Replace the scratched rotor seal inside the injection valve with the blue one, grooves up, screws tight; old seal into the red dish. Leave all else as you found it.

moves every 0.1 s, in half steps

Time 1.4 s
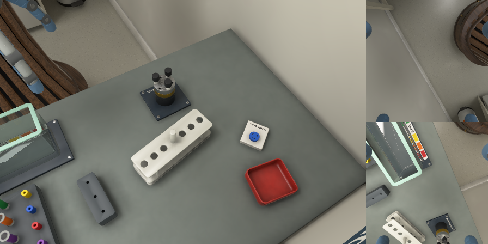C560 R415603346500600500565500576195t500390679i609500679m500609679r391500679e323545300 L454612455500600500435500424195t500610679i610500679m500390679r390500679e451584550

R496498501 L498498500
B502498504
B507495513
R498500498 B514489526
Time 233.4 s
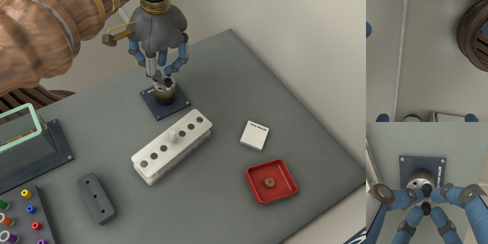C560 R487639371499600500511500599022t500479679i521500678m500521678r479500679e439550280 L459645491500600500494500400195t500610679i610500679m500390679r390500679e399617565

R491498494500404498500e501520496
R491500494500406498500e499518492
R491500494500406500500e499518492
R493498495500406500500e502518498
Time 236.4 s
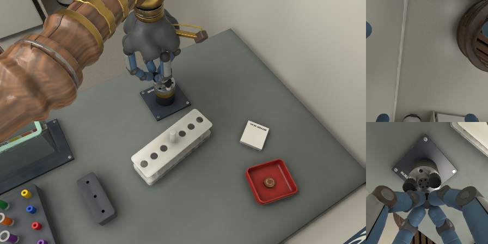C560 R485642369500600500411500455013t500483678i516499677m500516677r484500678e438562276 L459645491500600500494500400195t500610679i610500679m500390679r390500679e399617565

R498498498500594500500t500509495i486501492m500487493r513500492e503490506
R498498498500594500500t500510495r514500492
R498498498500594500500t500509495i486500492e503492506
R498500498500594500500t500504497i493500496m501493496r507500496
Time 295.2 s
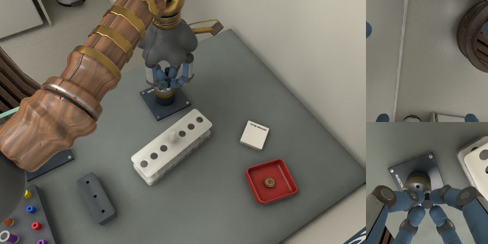C560 R493642364500600500443500418016t500482679i518500679m500518680r483500679e438583276 L459645491501600499494499400195t500610679i610500679m500390679r390500679e399618565

Rt500504497i492500495m500492495r506500496
Rt500508494i486500491m499486491r512500492
R498500498500506500500t500510494i484500490m499484490r515500491
R498498498500540498500i485500491e503496504
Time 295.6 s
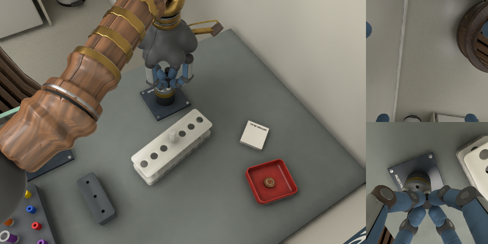C560 R493642364500600500442500419013t500483677i517499677m500516678r484500677e438583276 L459645491500600499494499400195t500610679i610500679m500390679r390500679e399618565

R498498498500576498500m500485492
R498498498500592500500e503504504
R498498498500594500500i486501492
R498498498500594500500m499485492e503504504
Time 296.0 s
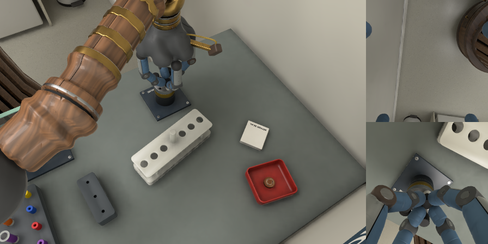C560 R493642364500600499405500470013t500483677i516499677m501516678r484500677e438583276 L459645491501600499494499400195t500610679i610500679m500390679r390500679e399618565

R498498498500594500500
R498498498500594500500e503506504
R498498498500594500500
R498498498500594500500e503506504
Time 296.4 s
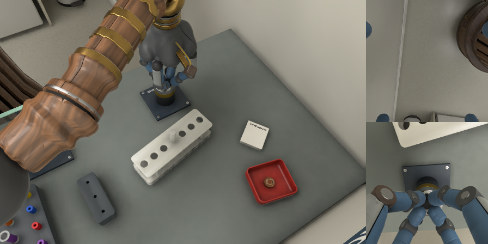C560 R493642364500600500408500540012t500483677i516499677m500516678r484500677e438584276 L459645491501600499494499400195t500610679i610500679m500390679r390500679e399618565

R498498498500592500500
R498498498500592498500e503502504
R498498498500594500500
R498498498500594500500
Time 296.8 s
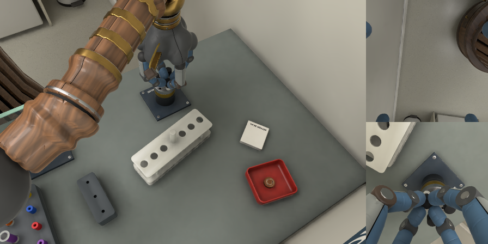C560 R493642364500600500457500590012t500484677i516499677m500516678r484500677e438585276 L459645491501600499494499400195t500610679i610500679m500390679r390500679e399618565

R498498498500594500500e503504504
R498498498500594500500
R498498498500594500500
R498498498500594500500e503510506
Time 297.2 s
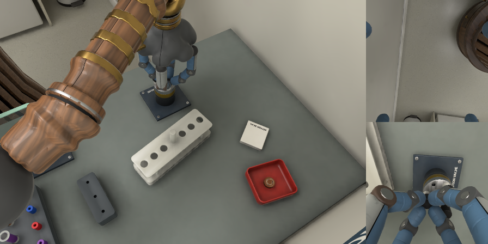C560 R493642364500600500527500596012t500484677i516499677m500516678r484500677e439587277 L459645491501600499494499400195t500610679i610500679m500390679r390500679e399618565

R498498498500594500500
R496498499500594500500e500504500
R496498499500594500500
R498498498500594500500
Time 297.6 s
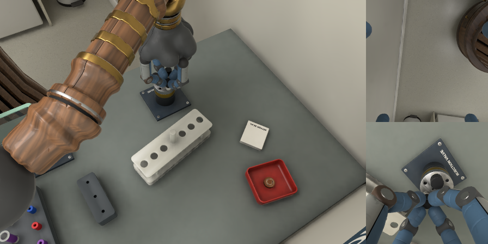C560 R493642364500600500584501554012t500484677i515500677m500516678r484500677e439588277 L459645491500600499494499400195t500610679i610500679m500390679r390500679e399618565

R498500498502592500500t500503499i494501497m499491495r508500496e501512504
R495502497502592500500t500499501i499500500m500496498r502500500
R495504497500594500500i499500500m500498499r501500500e501514504
R496506499500594500500t500499501i498500499m500496498r502499499
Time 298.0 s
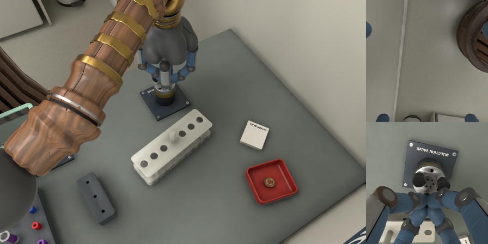C560 R493641364500600500599500486006t500487676i512500675m501513676r488501676e438590277 L459645491501600499494499400195t500610679i610500679m500390679r390500679e399618565

R496506499500594500500t500502499i495500498m499494497r504499498e501512504
R496506499500594502500i494501497m499493496r505499497
R496506499500594502500t500503499i493500497m499492496r506499497e501514504
R496506499500594500500t500504498i492500496m499491495r508499496
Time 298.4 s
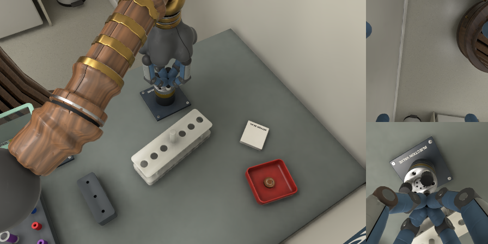C560 R493641364500600500565500424005t500487676i512500675m501512676r487500675e438593278 L459645491500600499494499400195t500610679i610500679m500390679r390500679e399618565

R496506499500594500500i491500495m499490494r509500495e501518506
R496506499502594500500t500505497i490501494m500490494r510500494
R496506499500592500500i489501493m500489493r511500493e501516506
R496506501500572500500t500505497
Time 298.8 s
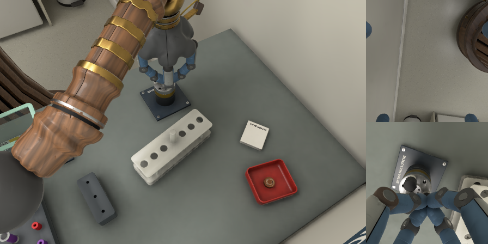C560 R493641364500600500500500400003t500488675i512499675m501511676r488500675e438596278 L459645491501600499494499400195t500610679i610500679m500390679r390500679e399618565

R498506500500534500500
hold
hold
R498498500i489501494r511500494e502486498
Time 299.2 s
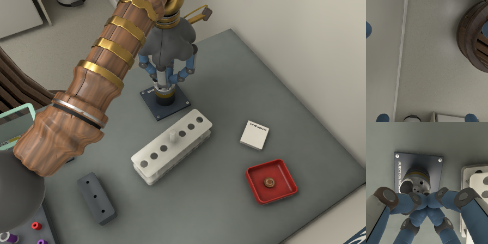C560 R493642364501600500484500401003t500488675i512499675m501512676r488500675e438596279 L459645491501600499494499400195t500610679i610500679m500390679r390500679e399618565

R498490500500494500500t500501499i494501496m499494496r506500496e503464493
R498486500502464500500t500495502i502501501m499503501r498500501e503456493
R496486499502430500500t500491504i509500503m500509503r492500503e501468496
R493490497500414500500t500491504m500510504r491500504e502482500
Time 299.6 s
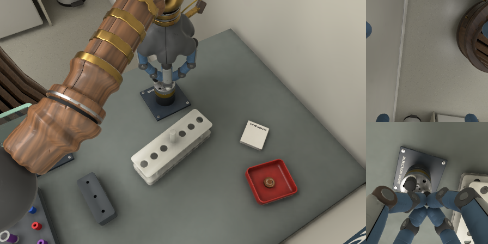C560 R493640364500600500511500401010t500484677i514500676m500514676r486500676e439589277 L459645491501600499494499400195t500610679i610500679m500390679r390500679e399618565

R493496497500410500500e500492498
R491498497500408500500t500498500m500503501
R489500496500406500500e497496496
R489500496500406500500r499500500e497496496
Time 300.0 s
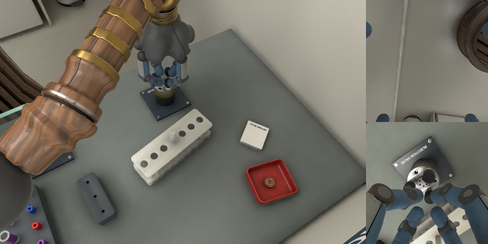C560 R491639364500600500573500432022t500479679i521500678m500521679r479500679e438587276 L459645491500600499494499400195t500610679i610500679m500390679r390500679e399618565

R489498498500406500500e500498500
R494498499500406502500e502494502
R498500498500408502500
R500500498500408500500
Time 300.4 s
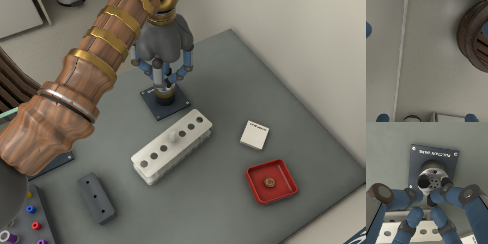C560 R490639364499600500600501496022t500479678i521500678m500521679r479500679e438586275 L459645491501600499494499400195t500610679i610500679m500390679r390500679e399618565

R498498498500406500500e502494502
R498498498500406500500
R498498498500408500500
R498500498500408500500e502494502
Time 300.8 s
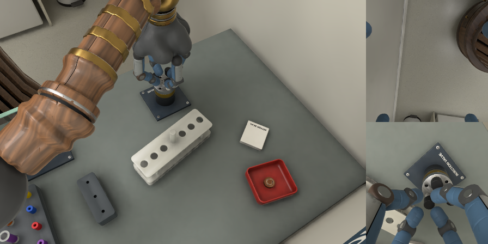C560 R490639364499600500578501563022t500479678i521500678m500521679r479500679e438585276 L459645491501600499494499400195t500610679i610500679m500390679r390500679e399618565

R498498498500406500500
R498498498500406500500
R498498500500406500500e502494502
R497500505500404500500
